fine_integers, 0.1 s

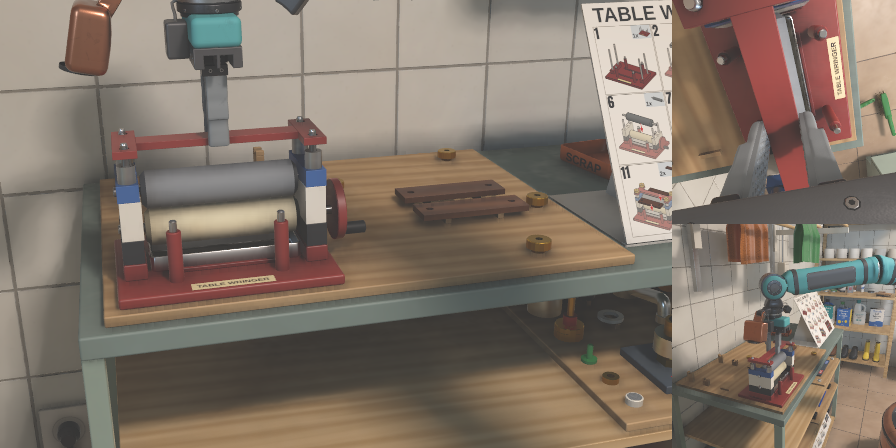R 761 403 925, 0 0 -100, -99 11 0, 26. Camera -106 592 1149, 88 -32 -35, -35 -94 -1
76125,40339,92508,20953,-23400,-13,2560

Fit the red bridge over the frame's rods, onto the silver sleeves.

76099,40348,91853,20951,-23400,-15,2068
